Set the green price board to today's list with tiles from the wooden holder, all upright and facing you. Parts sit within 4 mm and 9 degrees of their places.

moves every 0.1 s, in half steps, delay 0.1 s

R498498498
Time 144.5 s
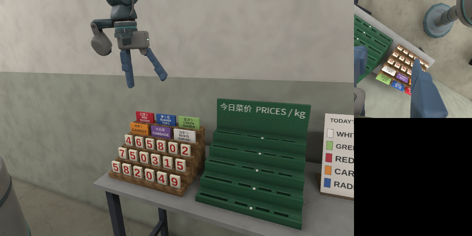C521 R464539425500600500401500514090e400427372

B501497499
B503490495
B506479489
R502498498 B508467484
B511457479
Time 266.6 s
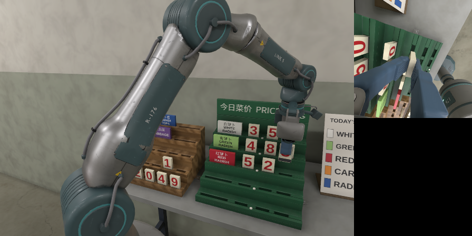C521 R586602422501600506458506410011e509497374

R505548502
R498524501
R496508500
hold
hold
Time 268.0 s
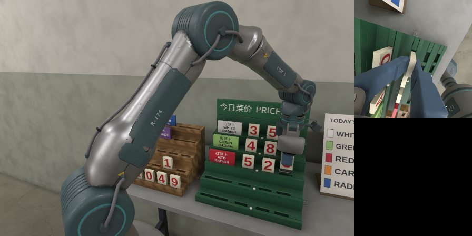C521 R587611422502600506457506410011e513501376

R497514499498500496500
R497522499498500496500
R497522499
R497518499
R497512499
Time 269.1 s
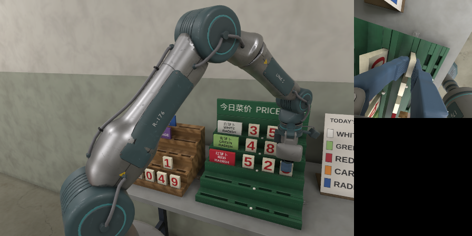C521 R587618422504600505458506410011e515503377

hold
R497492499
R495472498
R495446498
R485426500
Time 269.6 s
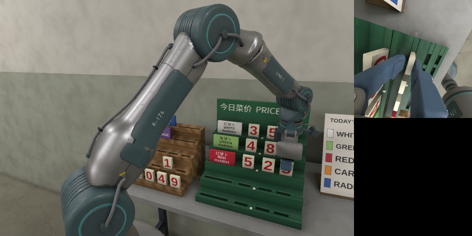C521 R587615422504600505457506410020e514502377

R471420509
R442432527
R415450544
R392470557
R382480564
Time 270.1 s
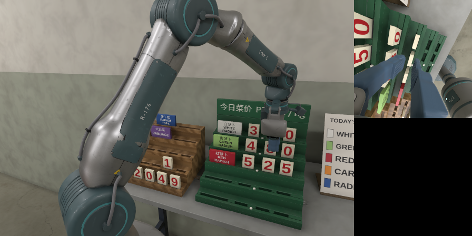C521 R571599430504600505457506410020e500492375

R378488566
R379490568501500502500
R379490568
R379490568
R379488566
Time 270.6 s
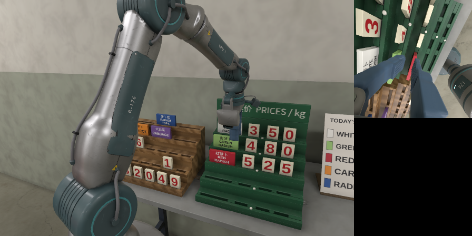C521 R544596446504600505457506410020e488488378

R379490568
R379488568
R379490568
R379490568502500504500
R379490568
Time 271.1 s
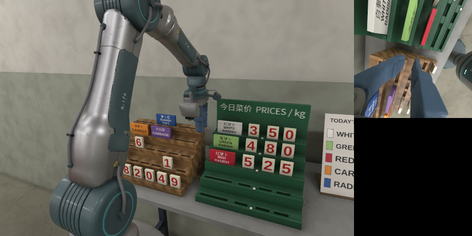C521 R511594464504600505457506410020e474486383

R379490568
R380490568
R380490568
R380490568
R380490568
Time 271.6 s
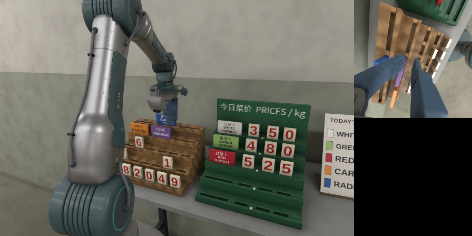C521 R481592481504600505457506410020e464489392

R381490567
R383492566
R387496565
R400508556
R424520545502500504500
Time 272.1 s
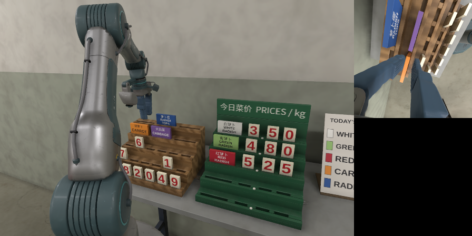C521 R452591498504600505457506410020e453497404

R456528528
R482528513
R496518502
R501506497
hold
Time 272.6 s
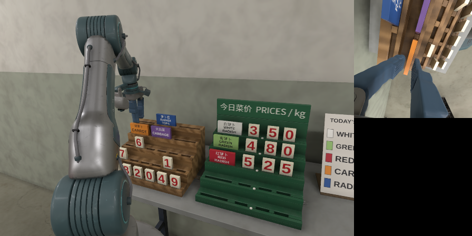C521 R446597502503600505457506410020e451500409

hold
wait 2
R505498496
hold
hold
R501496497
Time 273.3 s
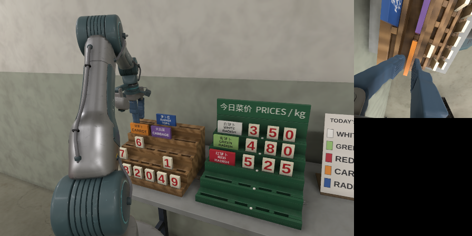C521 R447597502502600505457506410020e451500408

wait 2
R502510499
R502526499
R502540499
R502540499
R502532499
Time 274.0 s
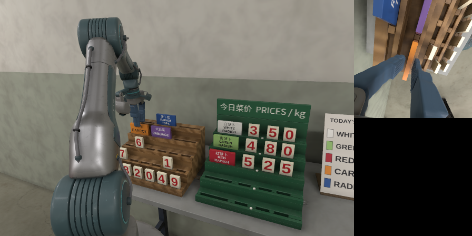C521 R447604502502600505457506410020e451502411

R502522499
R502510499
hold
hold
hold
hold
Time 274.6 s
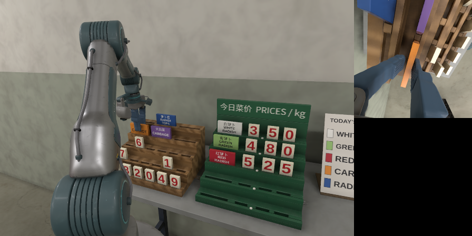C521 R447608502502600505457506410020e451504412

R501496497502500499480
hold
hold
hold
R501494497
R500472496
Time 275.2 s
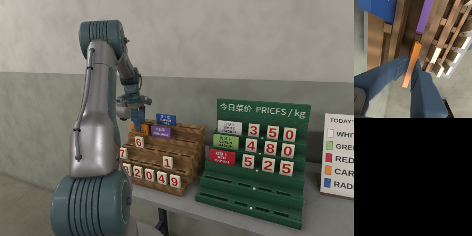C521 R447607502503600506457506410011e451503412

R501444493500500500500
R503414488
R509404482
R529420468
R552448451
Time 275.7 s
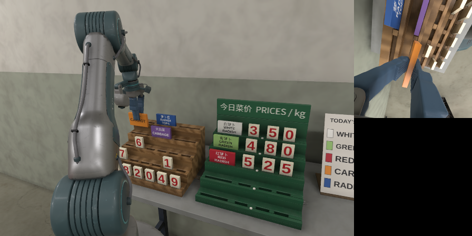C521 R448591500503600506457507410011e452498406

R580482431
R598504416
R607518408
R609520407
R608522410
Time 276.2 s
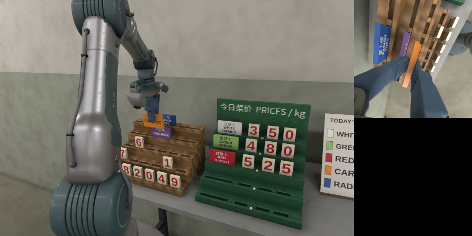C521 R473590480502600506457507410011e461487388

R608524410
R608524410
R609522407
R610522409
R608524410
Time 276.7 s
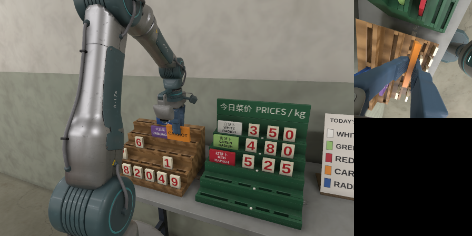C521 R497596459502600506457507410011e467483379

R608524410
R606526410
R600538417
R589552427
R564570452
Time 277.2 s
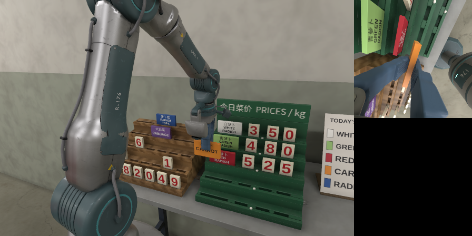C521 R523604438501600507457507410011e476482372

R536580474
R514570493
R504550498
R500522500
R497506499
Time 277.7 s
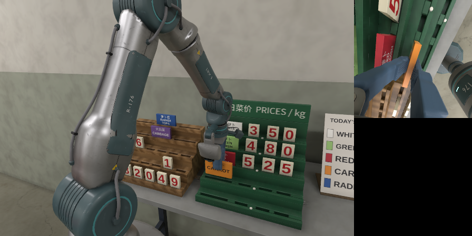C521 R530621433502600506457506410011e486488378

hold
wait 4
R496498500
hold
hold
hold
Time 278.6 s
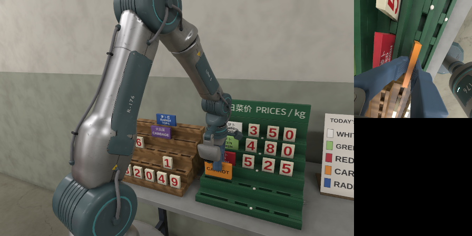C521 R530621433502600506457506410011e486488379

R497506499
R497514499
R497522499
R499522498
R499518498
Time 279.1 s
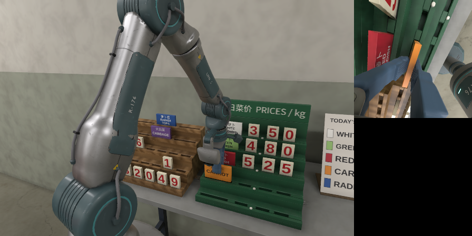C521 R530624433502600506457506410011e487489380

R499512498
R497506499
hold
hold
hold
R499498498500500500510
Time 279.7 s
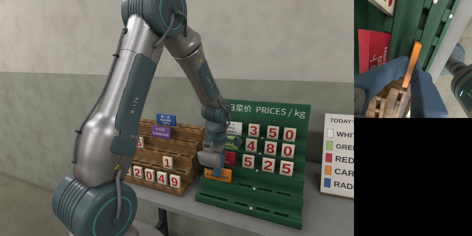C521 R530627433502600506457506410011e489490382

R499498498500500500509
hold
hold
R497484499
R496460497
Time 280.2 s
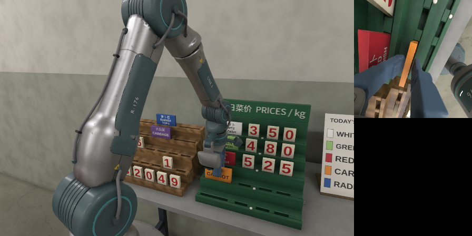C521 R530627433502600506457506410020e489490382

R490438498
R475430499
R447442510
R412464520
R386488530
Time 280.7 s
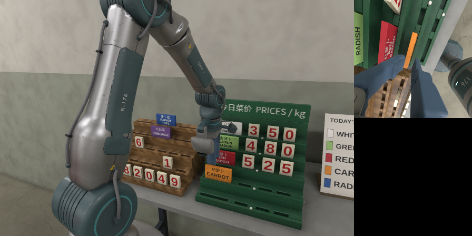C521 R523614434503600506457507410020e481485375

R371504532
R368512534
R366516535
R364516536
R364516536
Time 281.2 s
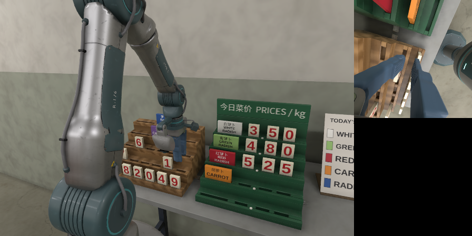C521 R491615443504600505457506410020e468482376

R364516536
R366518535
R374522533
R388528531
R416534524
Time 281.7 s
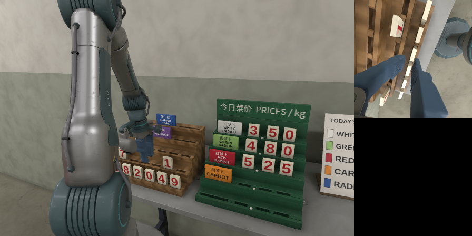C521 R459620452504600505457506410020e457485383

R450536515
R478526506
R495512503
hold
R501498497
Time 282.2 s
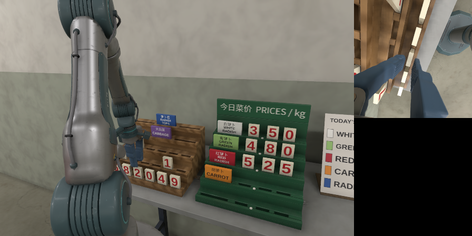C521 R449627455503600505457506410020e452488391

hold
hold
hold
R503498496
hold
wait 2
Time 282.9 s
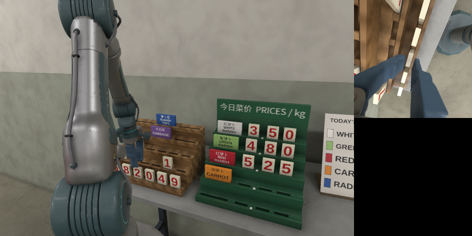C521 R449627455503600506457506410020e452488391

R502512499
R503526501
R503538501
R502540499
R502534499
R502522499
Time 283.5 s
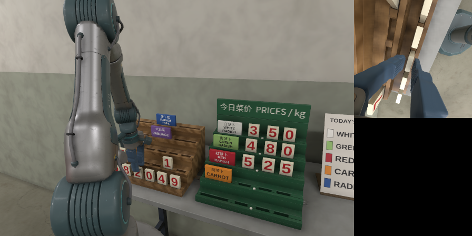C521 R450635455503600505457506410020e452493398

R502508499
R501502497
hold
hold
hold
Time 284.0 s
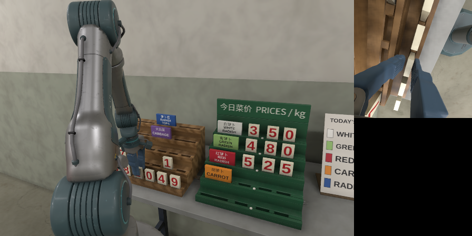C521 R450637455503600506457506410020e452493399

R501496497500498500480
hold
hold
hold
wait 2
R501484497
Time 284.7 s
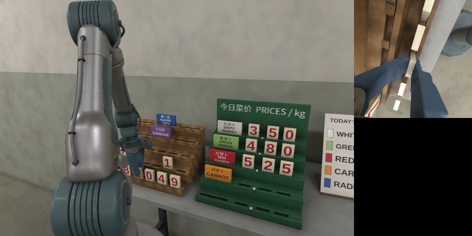C521 R450637455503600505458506410011e452493399

R500460496
R503432492
R506412489
R527410483
R557422476
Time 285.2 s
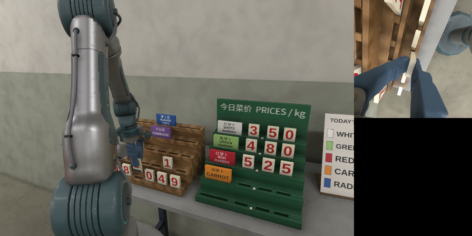C521 R451623454503600506458506410011e452488390

R591444467
R615464463
R628478459
R632486457
R631486455
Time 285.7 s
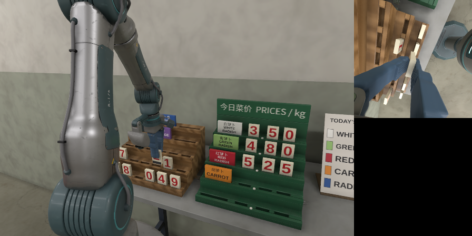C521 R476613446501600506458506409011e461482376

R631486455
R632486457
R632486457
R630486458
R631486460
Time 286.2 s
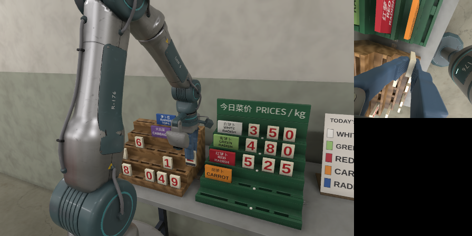C521 R509609436501600506458506409011e471481371

R630488458
R632488457
R627494459
R616510464
R591532473
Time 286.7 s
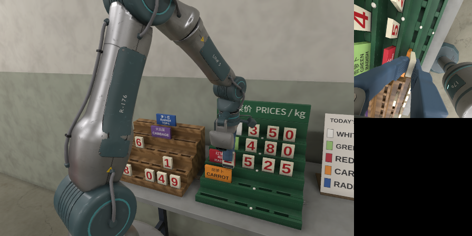C521 R541607426501600506458506409011e484484370

R561554485
R532560494
R513552499
R502534499
hold
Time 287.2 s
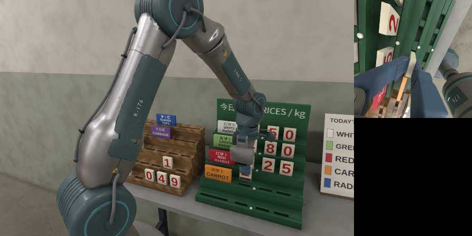C521 R553620423502600506458506410011e496490375

hold
hold
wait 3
R496498500
R494498501
hold
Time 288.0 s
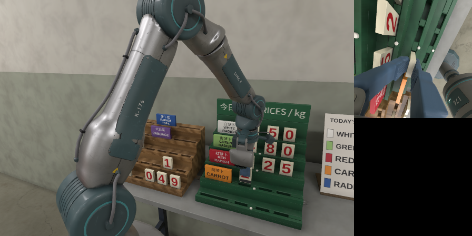C521 R553621423502600506458506410011e497491376

hold
hold
R499506498499502498500
R499514498498502496500
R497522499
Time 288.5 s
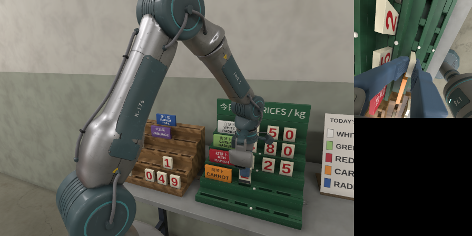C521 R552623423503600505457506410011e497491376

R498522501
R497520499
R498514501
hold
R497500499
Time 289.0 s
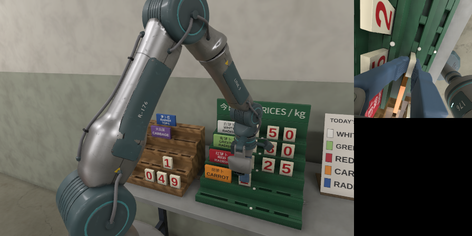C521 R552627423504600505457506410011e499493378

hold
hold
R499498498500500500510
R497498499500500500509
hold
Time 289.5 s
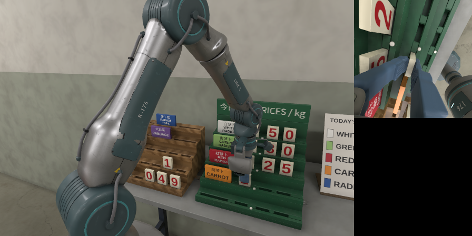C521 R552627423504600505457506410020e499493378

hold
R497484499
R496462497
R490440498
R478432499
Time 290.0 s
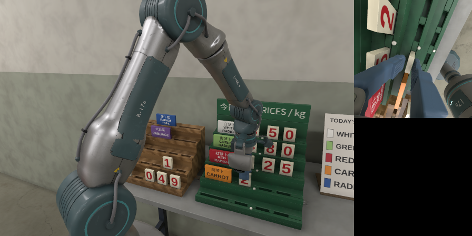C521 R552623423504600505457506410020e498492377

R452442507
R420462518
R393484526
R377500529
R371510532501500502500
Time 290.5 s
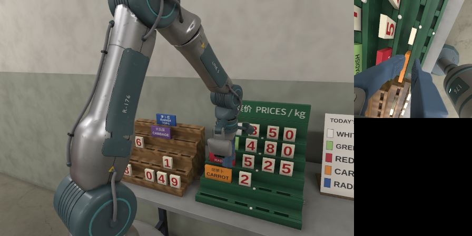C521 R532613428504600505457506410020e482484372

R370514533
R370516533
R370516533502498504500
R370516533
R369518532
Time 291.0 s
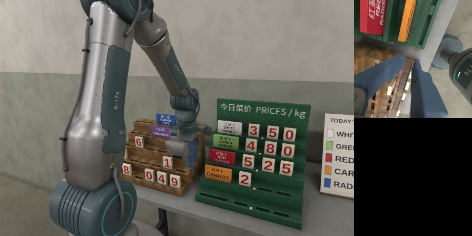C521 R499618436504600505458506410020e470482375

R377522530
R394530527502500504500
R422534521
R453534513
R480524505
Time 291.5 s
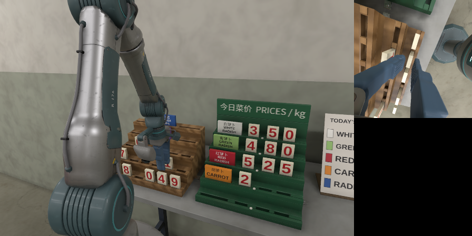C521 R476625442504600505458506410020e463484382

R494512501
hold
hold
hold
hold
hold
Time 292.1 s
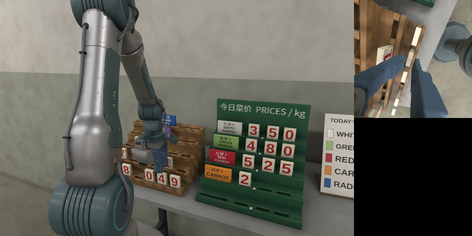C521 R475627443503600506458506410020e463485384

R502498499
R504498498
hold
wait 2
R499512498
R500526500
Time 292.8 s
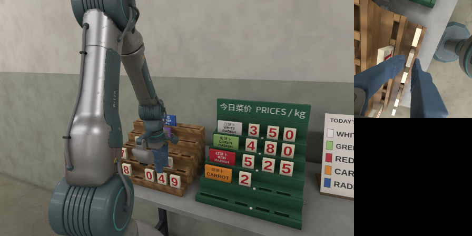C521 R476628443502600506458506410020e464485385

R500538500
R503540501
R502534499
R502524499
R499510498
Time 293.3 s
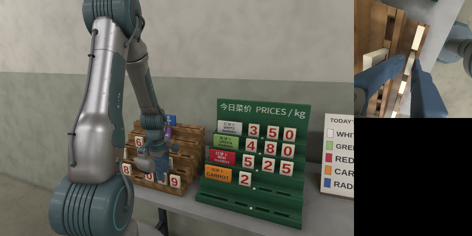C521 R476636443502600505458506410020e465489392

hold
hold
hold
R501498497502500499480
hold
R501498497500500500500
